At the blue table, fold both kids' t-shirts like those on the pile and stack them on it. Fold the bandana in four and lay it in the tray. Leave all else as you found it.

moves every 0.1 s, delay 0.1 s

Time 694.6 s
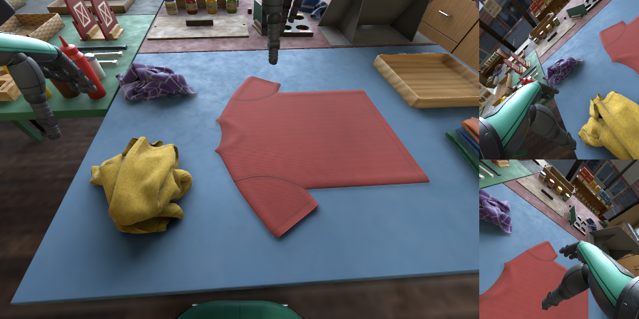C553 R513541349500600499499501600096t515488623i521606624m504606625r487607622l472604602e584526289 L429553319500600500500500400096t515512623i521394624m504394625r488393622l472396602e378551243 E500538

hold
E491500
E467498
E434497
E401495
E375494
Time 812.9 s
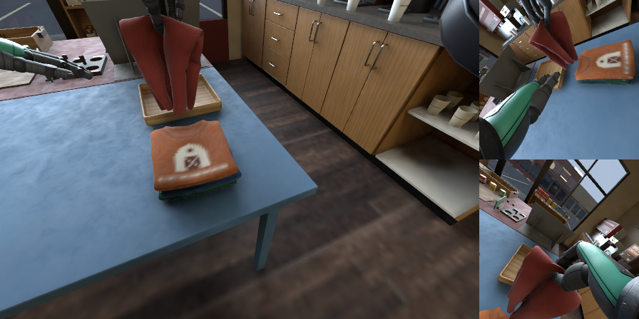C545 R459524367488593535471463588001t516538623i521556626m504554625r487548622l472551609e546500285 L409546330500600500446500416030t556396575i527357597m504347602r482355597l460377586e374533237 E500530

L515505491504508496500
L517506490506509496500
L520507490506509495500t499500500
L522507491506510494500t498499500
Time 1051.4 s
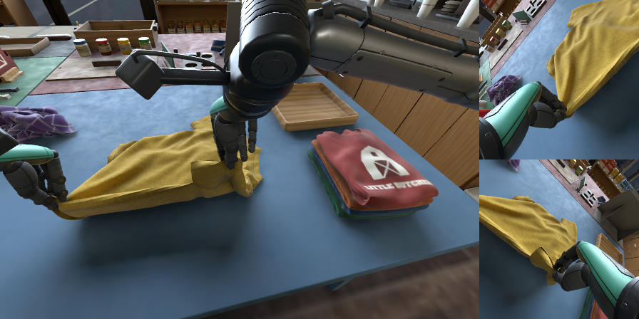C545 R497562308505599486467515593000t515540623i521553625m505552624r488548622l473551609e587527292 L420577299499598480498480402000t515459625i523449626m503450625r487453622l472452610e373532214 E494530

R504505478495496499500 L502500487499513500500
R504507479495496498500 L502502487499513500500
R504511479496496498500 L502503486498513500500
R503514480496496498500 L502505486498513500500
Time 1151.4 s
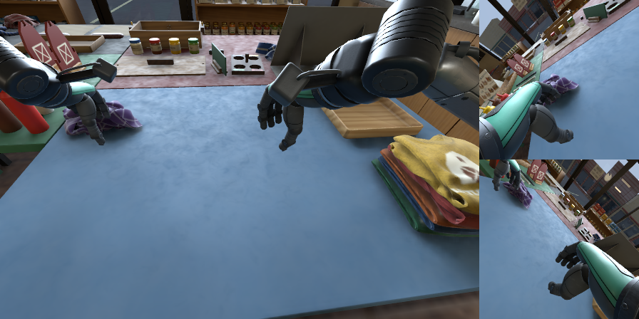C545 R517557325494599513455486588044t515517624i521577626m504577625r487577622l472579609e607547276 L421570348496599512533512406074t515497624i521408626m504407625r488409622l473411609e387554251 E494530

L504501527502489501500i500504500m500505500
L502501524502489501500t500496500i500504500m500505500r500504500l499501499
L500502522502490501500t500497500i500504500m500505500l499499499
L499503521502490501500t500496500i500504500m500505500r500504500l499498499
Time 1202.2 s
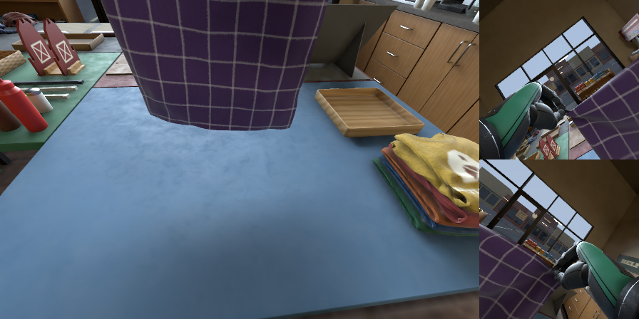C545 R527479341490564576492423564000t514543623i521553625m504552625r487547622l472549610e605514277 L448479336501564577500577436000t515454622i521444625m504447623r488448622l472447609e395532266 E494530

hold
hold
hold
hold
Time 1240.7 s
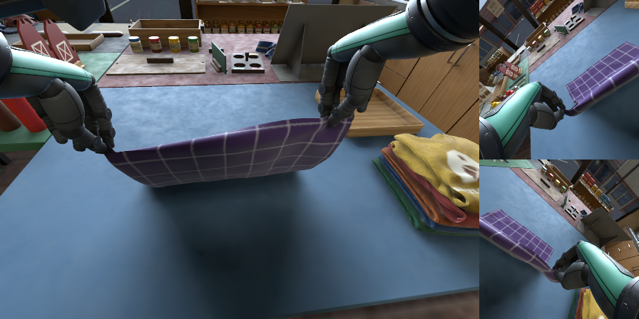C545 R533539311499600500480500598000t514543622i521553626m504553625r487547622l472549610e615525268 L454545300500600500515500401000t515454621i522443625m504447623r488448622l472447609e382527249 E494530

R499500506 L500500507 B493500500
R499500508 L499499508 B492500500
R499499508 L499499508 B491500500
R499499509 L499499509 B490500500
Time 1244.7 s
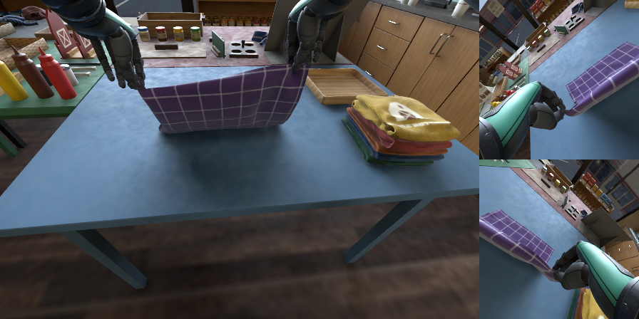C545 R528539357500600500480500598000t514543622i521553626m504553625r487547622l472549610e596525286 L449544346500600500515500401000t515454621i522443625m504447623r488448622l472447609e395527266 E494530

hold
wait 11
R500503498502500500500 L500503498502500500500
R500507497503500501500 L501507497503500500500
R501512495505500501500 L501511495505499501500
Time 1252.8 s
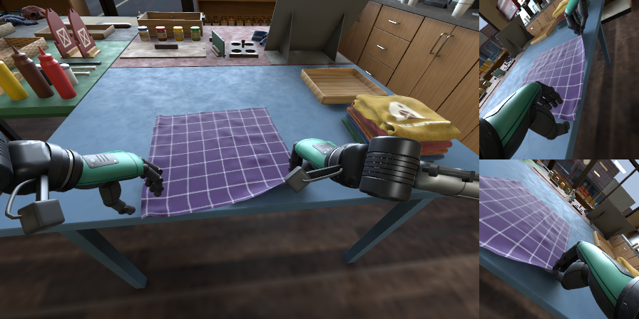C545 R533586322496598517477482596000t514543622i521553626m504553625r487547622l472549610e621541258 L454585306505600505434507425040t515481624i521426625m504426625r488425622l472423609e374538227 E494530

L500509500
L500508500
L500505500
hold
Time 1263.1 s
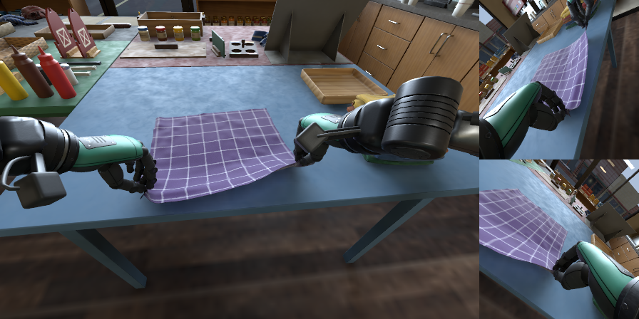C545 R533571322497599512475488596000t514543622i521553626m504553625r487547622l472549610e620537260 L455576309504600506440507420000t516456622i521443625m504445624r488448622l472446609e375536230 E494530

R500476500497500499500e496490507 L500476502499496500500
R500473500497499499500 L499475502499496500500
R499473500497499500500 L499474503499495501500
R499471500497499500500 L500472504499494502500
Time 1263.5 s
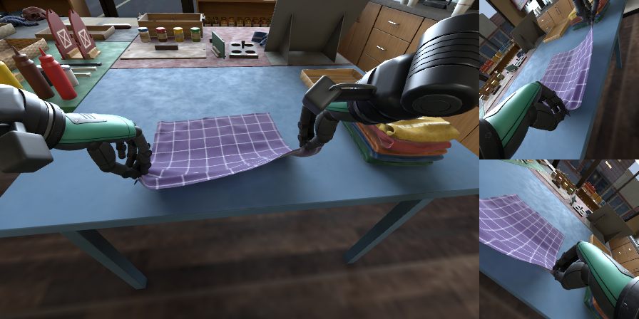C545 R533561323498600507474493596000t514543622i521553626m504553625r487547622l472549610e619534264 L455566310504600505445506417000t516456622i521443625m504445624r488448622l472446609e375534233 E494530

R499471500497499499500 L500472504498494502500
R500472500497499499500 L500473503498494501500
R500474500497499499500 L499474503498495501500
R499476500498499499500 L499477503498495501500
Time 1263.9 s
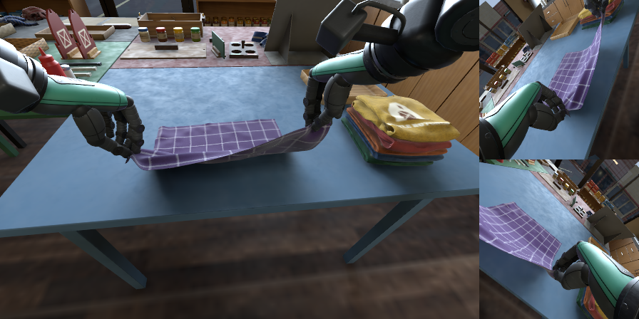C545 R533549322499600503473497596000t514543622i521553626m504553625r487547622l472549610e616531268 L455555311501600503452503412000t516456622i521443625m504445624r488448622l472446609e377531238 E494530

R499479500498499499500 L500480503498496501500e504491510
R500484500e496492505 L500484502499496501500e504491507
R500489499499500500500 L500488502499497501500
R500493499 L500493501
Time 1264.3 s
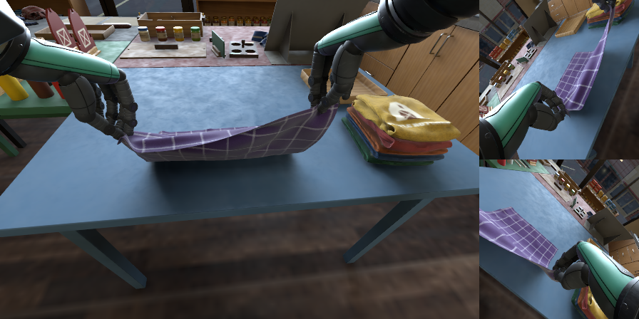C545 R533541322500600501472499596000t514543622i521553626m504553625r487547622l472549610e614528271 L454547312500600501458500409000t516456622i521443625m504445624r488448622l472446609e379527242 E494530

hold
L500499500
hold
hold
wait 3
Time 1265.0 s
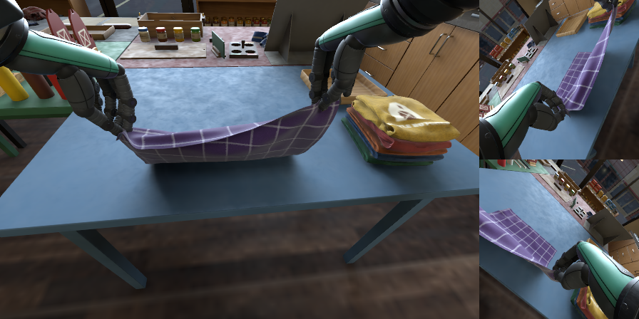C545 R533540322500600500472500596000t514543622i521553626m504553625r487547622l472549610e613527271 L454546312500600500458500409000t516456622i521443625m504445624r488448622l472446609e379527243 E494530

R500502503 L499503502500498500500
R499505507499500500500 L499506505500497500500
R499509511498500499500 L499508509499496500500
R499512514498501499500 L498510511498494501500
R498514517 L497513513498493501500
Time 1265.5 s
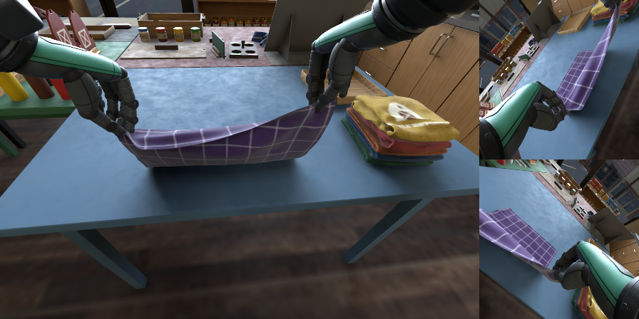C545 R532543326501600499472502596000t514543622i521553626m504553625r487547622l472549610e612528273 L454548315500600499463499407000t516456622i521443625m504445624r488448622l472446609e380527245 E494530

R498514518498501500500 L498513514498493501500
R498514520498501500500 L498513517498494501500
R498515522498502499500 L497514519498494501500
R497516525498502499500 L497515522498493501500
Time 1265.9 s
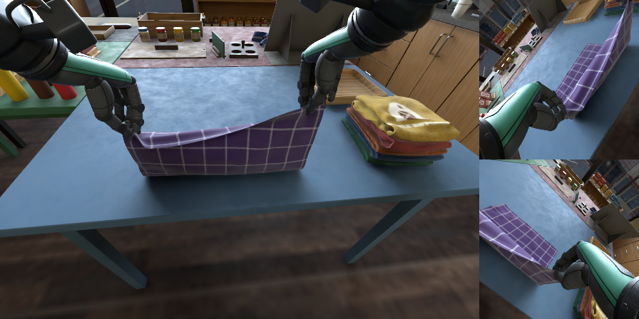C545 R531548333501600496473504596000t514543622i521553626m504553625r487547622l472549610e610530276 L453553320499600496471495404000t516456622i521443625m504445624r488448622l472446609e382528249 E494530

R496517527497501499500 L497516524498492501500
R497519529497501499500e487503512 L498517525497493501500
R497519529497502499500e488502511 L498517524497493500500
R497519528498502500500 L498517524497493500500e510501514
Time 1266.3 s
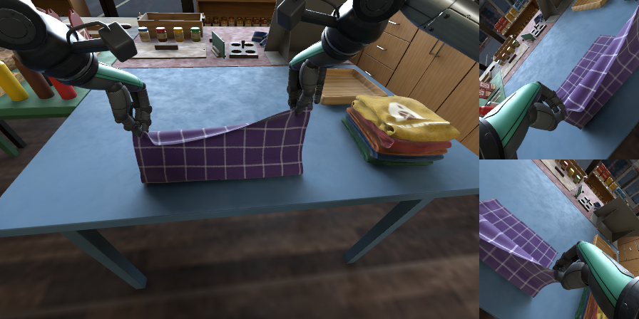C545 R530556344503600491475509596000t514543622i521553626m504553625r487547622l472549610e604532281 L452560330498600491481491402000t516456622i521443625m504445624r488448622l472446609e386530255 E494530

R497521527498502500500 L497518524498493501500
R497521527498502499500 L497517524498493501500
R497522526497502499500 L498519523497493500500
R496522525497502500500 L498518522497494500500
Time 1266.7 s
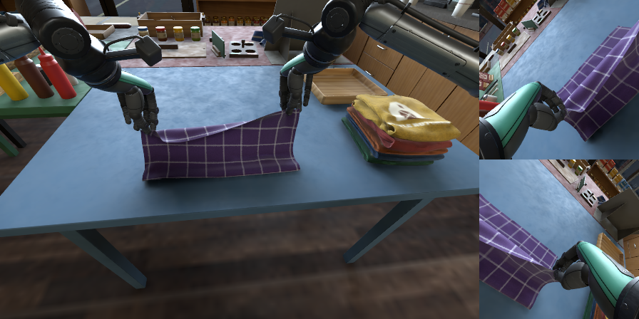C545 R529564355503599487478514597000t514543622i521553626m504553625r487547622l472549610e598533286 L450568340499599486492486401000t516456622i521443625m504445624r488448622l472446609e391531261 E494530

R497520523498501500500 L498517521498495500500
R498519521498501499500 L498517518498495500500
R498519519498502499500 L498516517498495501500
R498518518498502500500 L499515516498496501500
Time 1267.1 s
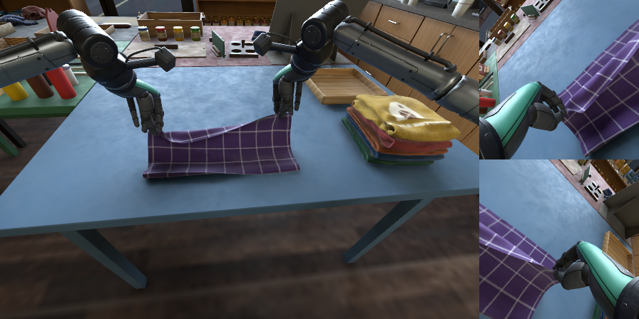C545 R527575366504598481481519596000t514543622i521553626m504553625r487547622l472549610e588537291 L449576350500598481501481402000t516456622i521443625m504445624r488448622l472446609e398534268 E494530

R498516517498502500500 L499514514498497500500
R499513513 L499512510498497500500
R499510509499501499500 L499508507499498500500
L500503504
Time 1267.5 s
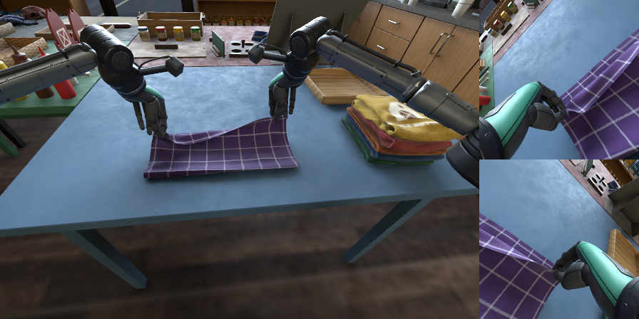C545 R526581372504598478483522596000t514543622i521553626m504553625r487547622l472549610e583538293 L449581355501598478505478403000t516456622i521443625m504445624r488448622l472446609e401536271 E494530

R500501501
R500499500
hold
hold
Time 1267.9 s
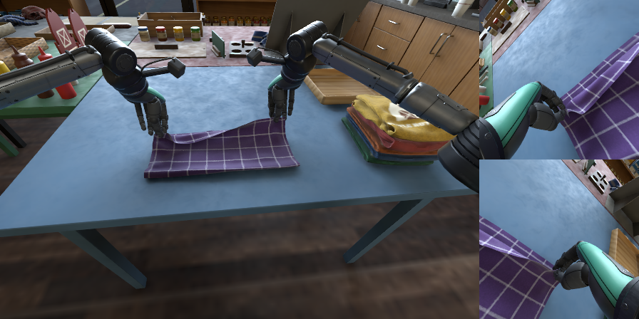C545 R526582374504597478484523596000t514543622i521553626m504553625r487547622l472549610e581539294 L449582356501598478506478403000t516456622i521443625m504445624r488448622l472446609e402536272 E494530

hold
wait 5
R501489491501500501500 L501490490
R501479481502500501500e518491493 L502480480501500500500e486490489
R502470473502500500500 L502470472503500500500e482486485
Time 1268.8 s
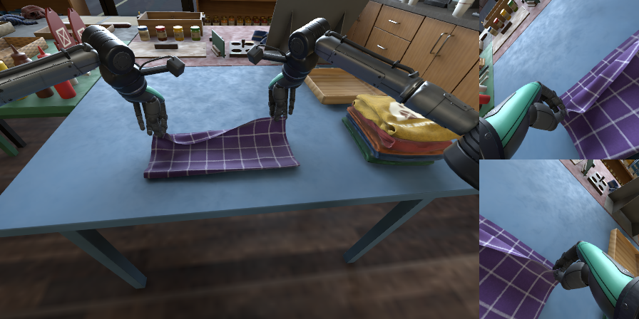C545 R527579371503598479483521596000t514543622i521553626m504553625r487547622l472549610e583538293 L449580353501598478506478403000t516456622i521443625m504445624r488448622l472446609e401536271 E494530

R502467469502500500500 L501468468
R502467469 L501469468502500500500
R502470473501500500500 L501471470
R501477479501500500500 L501477477501500500500
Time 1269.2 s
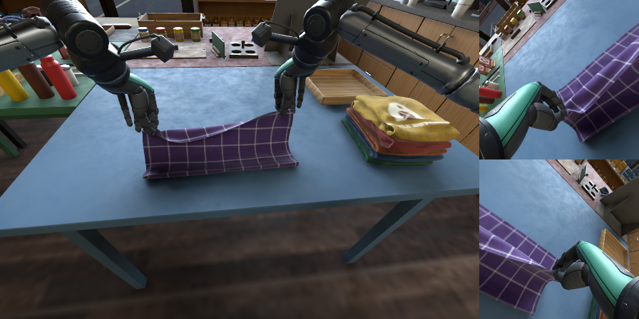C545 R527566359503598482484518597000t514543622i521553626m504553625r487547622l472549610e592534290 L450568341501598482506482402000t516456622i521443625m504445624r488448622l472446609e393531265 E494530

R501484486 L501485485
R500496496 L501496495499499500500
R499506504498500500500 L500506503498499500500
R498516511497500500500 L500515509496499500500
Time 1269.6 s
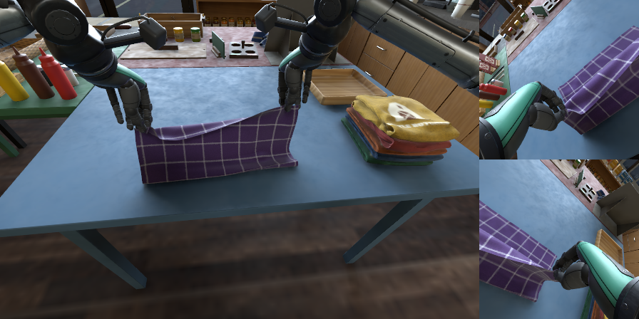C545 R528562355503598483484517597000t514543622i521553626m504553625r487547622l472549610e595532288 L450563336501598483507483402000t516456622i521443625m504445624r488448622l472446609e391529262 E494530

R498521515496500499500 L499519513496499500500
R498523517496500499500 L499521514496498500500
R498522517496500500500 L499521513496498500500
R498521516497500500500 L500520513497498500500e508504508
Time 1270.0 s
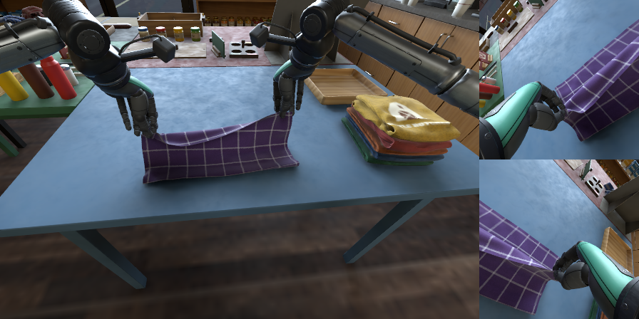C545 R527570361504597477484523596000t514544622i521553626m504553625r487547622l472549610e590535290 L450571341502597477509476403000t516456622i521443625m504445624r488448622l472446609e394531265 E494530

R498521515497500499500e486503506 L499520513497498499500e509503508
R499520515497500499500 L499519514497498499500
R499518514497500500500 L499518513497498500500
R499517511497500500500 L499516510497499500500
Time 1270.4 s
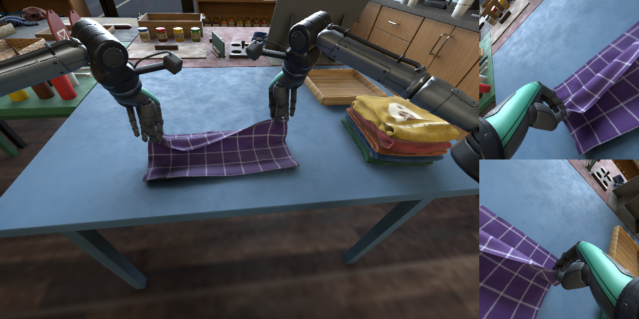C545 R526581368505596471484529594000t514544622i521553626m504553625r487547622l472549610e582537294 L449581348503596471511471405000t516456622i521443625m504445624r488448622l472446609e399534270 E494530

R500512509 L499511508498499500500
R500506505 L499505504
L500501501
hold
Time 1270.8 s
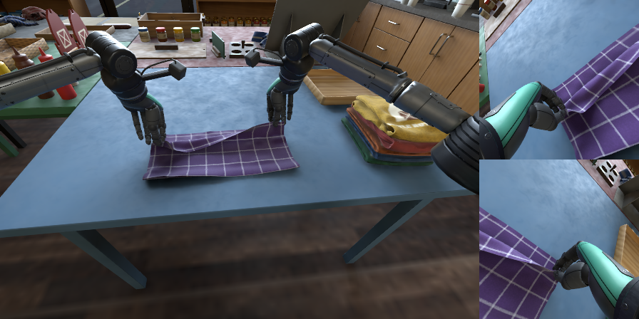C545 R526584371505595470484531594000t514544622i521553626m504553625r487547622l472549610e579538295 L449584350504595469512469406000t516456622i521443625m504445624r488448622l472446609e401536271 E494530

hold
hold
hold
R500502502 L500502503501500500500
R499505506501500500500 L500504506502500500500
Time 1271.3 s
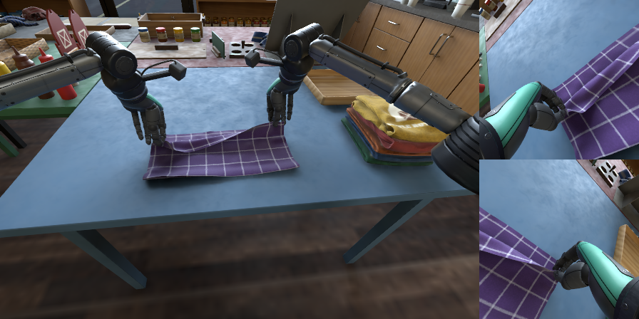C545 R526584371505595470484530594000t514544622i521553626m504553625r487547622l472549610e579538295 L449584350504595469512469406000t516456622i521443625m504445624r488448622l472446609e401536271 E494530

R499507508502500500500 L499505508502500500500
R500506509503500500500 L498504508503500500500
R500504508504500500500t502506498i500493498m501497499r500503500l500503500 L499503507504500500500t500495498i499507498m500501500r500499500l500498500
R500501506504500501500t501499501i500499499m500501500r500507500l500506500 L500501506504501501500t499504501i499501499m500497501r500494500l500494500
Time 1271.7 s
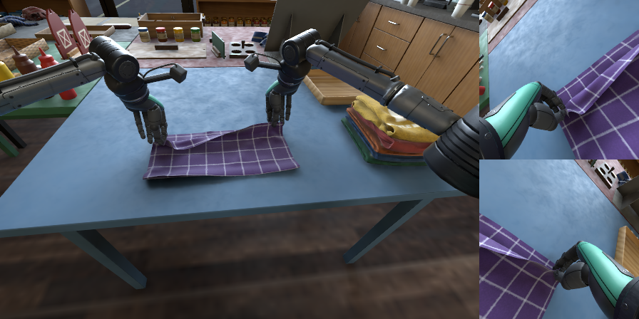C545 R526587375505596473484528595000t514543622i521553626m504553625r487547622l472549610e578539295 L449586353504596473512473405000t516456622i521443625m504445624r488448622l472446609e402537272 E494530

R499500506505500501500t501488502i500510500m500509500r500514500l499517501 L499500506504501501500t499513502i500494500m500491501r500489500l500491500
R500500506505500501500t501493502i500504499m500504500r500507500l502505499 L500499507505501500500t499510502i500497500m500495501r500493500l500494500
R500500508505500501500t501489501i500509499m500508500r500510500l500508500 L499500509506501500500t500513502i500491501m500492501r500491500l501492500
R500500509505500501500t500497500i500502500m500502500r500503500l501502499 L499500512505501501500t500505501i500497500m500498500r500497500l500495500
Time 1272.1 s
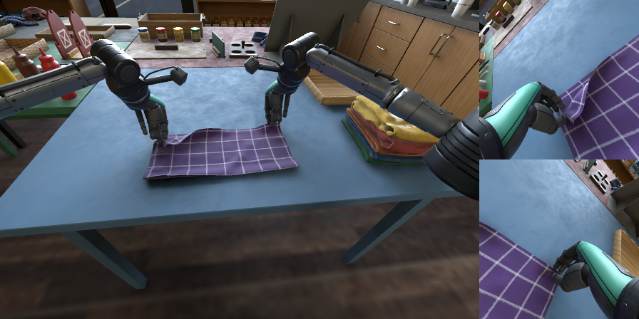C545 R525587378504598479483521596009t515535624i521559625m504559625r487558622l473560610e578540295 L448586357502598479511479403013t515467624i521439625m504439625r488439622l472438609e402537272 E494530

R499499511505500501500t500493500i500507500m500507500r500508500l499509500 L499499515505501501500t500506500i500494500m500495500r500494500l500493500
R499499513505499501500t500498500i500502501m500502500r500503500l500504500 L500499518505502500500t500501500i500499500m500499500r500498500l500497500
R498499513505499500500t500494500i500506500m500506500r500507500l500507500 L499499519505502500500t500503500i500496500m500496500r500496500l500496500
R498499511505499500500t500498500i500502500m500502500r500502500l500502500 L498500518505501500500i500498500
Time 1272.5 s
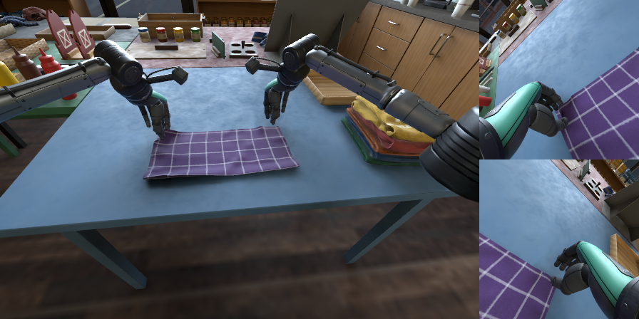C545 R525587383502599486482514597020t515530624i521565625m504564625r487564622l472566609e577541295 L448586364501599486509486401023t515472624i521434625m504434625r488433622l472431609e404538273 E494530

R499498508505498501500t500495500i500504500m500505500r500505500l500505500 L499499516505502500500t500503500i500497500m500497500r500497500l500497500
R499497505505498501500t500498500i500501500m500502500r500502500l500502500 L499498513505503500500m500498500
R497492502505496501500t500495500i500504500m500504500r500504500l500504500 L498493510505505501500t500504500i500497500m500497500r500497500l500497500e500496501
R496485500504494501500t500498500i500502500m500502500r500502500l500502500e507494499 L496486508505507500500t500503500e497493499
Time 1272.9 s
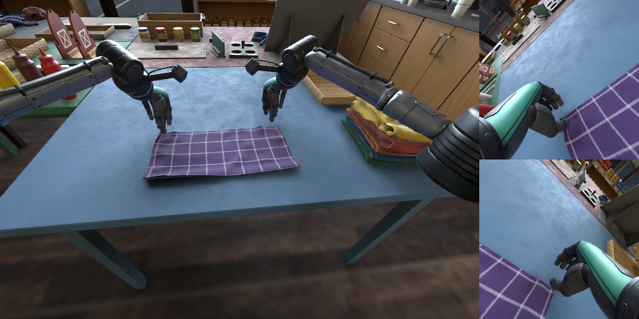C545 R524586386502600493480507598028t515526624i521568625m504568625r487569622l472571609e576541295 L447586371500600493505493400029t515475624i521431625m504431625r488430622l472428609e406539275 E494530

R495476499504492501500t500495500i500505500m500504500r500504500l500504500 L494477507504509500500t500504500i500496500m500496500r500496500l500496500
R494471498503491501500t500498500i500502500m500502500r500502500l500502500 L493472505504511500500m500498500r500498500l500498500
R495473498502491501500t500496500i500504500m500504500r500504500l500504500 L494474503503510500500t500503500i500497500m500497500r500497500l500497500
R496478499502493501500 L495479502502508499500
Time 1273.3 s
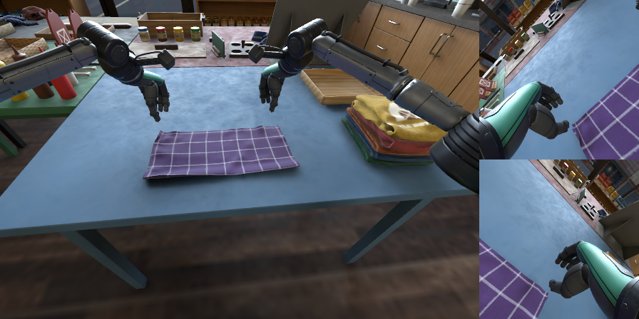C545 R522576386501600499468501595035t515522624i521572625m504572625r487573622l472574609e579538295 L445576373499600499491499400037t515479624i521427625m504427625r488427622l472425609e405535274 E494530

R497487500 L498488502501505499500
R499495500 L499496501
hold
hold
R500499499 L500500499
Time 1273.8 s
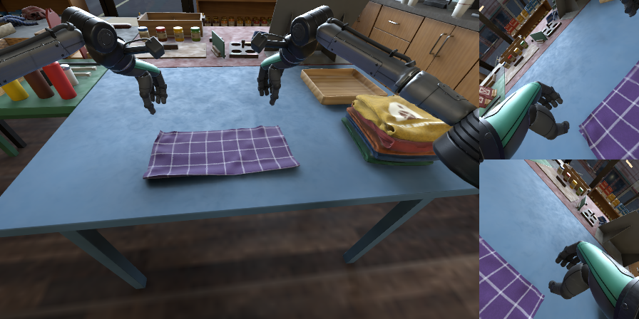C545 R521572386500600500464500593040t515519624i521574625m504575625r487575622l472577609e579536295 L444572374500600500485500401039t515480624i521426625m504426625r488425622l472423609e404534274 E494530

R500500497 L500500497 B502500500
R501500495 L501500495 B504500500
R501500494 L501500494 B506500500
R501500493 L501500493 B507500500
